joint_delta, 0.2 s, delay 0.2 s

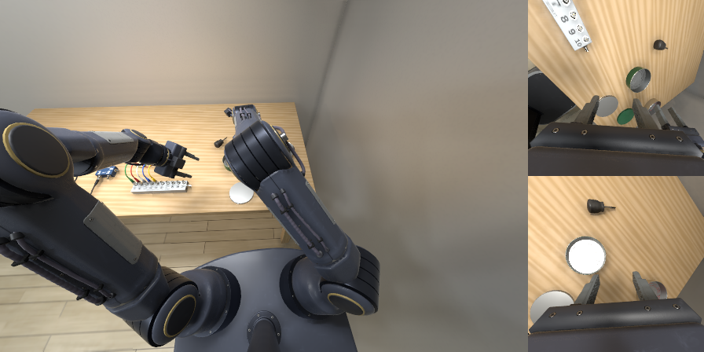R joints -53 64 -53 76 30 40 137, 620 3 151, 42 2 -91, 67 -68 29, 60. L joints -27 24 -45 108 37 43 15, 483 219 179, 31 -38 -87, 75 -46 47, 60. Torso joints 515. Camera 44 -7 717, 56 -7 -82, -11 -99 0

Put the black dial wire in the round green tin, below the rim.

done
